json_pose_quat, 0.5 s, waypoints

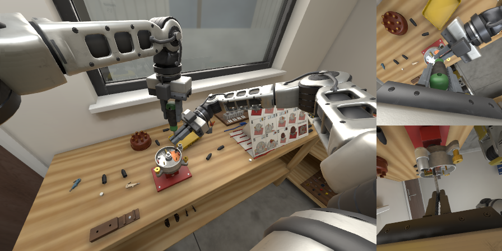R 436 -142 181, -14 90 -42, -99 -15 1, 6. L 438 -144 283, 0 -1 -100, -73 -68 1, 33. Base. Head -27 38. Camera 117 -39 506, 71 -35 -61, -45 -89 0
{"right": {"position": [0.436, -0.142, 0.181], "rotation": [0.348, -0.639, 0.551, 0.409], "gripper": 0.006}, "left": {"position": [0.438, -0.144, 0.283], "rotation": [0.004, 0.917, -0.400, 0.002], "gripper": 0.033}, "base": [0.000, 0.000, 0.000], "head": [-0.465, 0.662]}

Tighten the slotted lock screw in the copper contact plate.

{"right": {"position": [0.436, -0.141, 0.182], "rotation": [0.347, -0.642, 0.549, 0.408], "gripper": 0.007}, "left": {"position": [0.438, -0.144, 0.282], "rotation": [0.002, 0.592, -0.806, -0.001], "gripper": 0.023}}
